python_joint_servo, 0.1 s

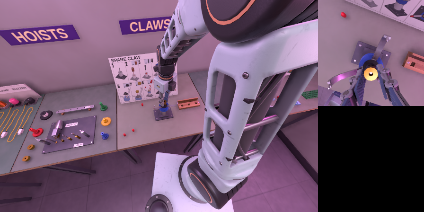R joints -39 14 -16 123 6 44 145, 381 156 1000, 0 0 -100, 81 -59 0, 26. Torso joints 395. Camera -9 143 1520, 56 6 -83, 11 -99 0
arm.servo_j([-0.676, 0.250, -0.284, 2.144, 0.099, 0.759, 2.532])
arm.gripper.move(0.026)
torso.move(0.395)

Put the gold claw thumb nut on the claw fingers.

arm.servo_j([-0.674, 0.252, -0.282, 2.145, 0.099, 0.757, 2.523])
arm.gripper.move(0.036)
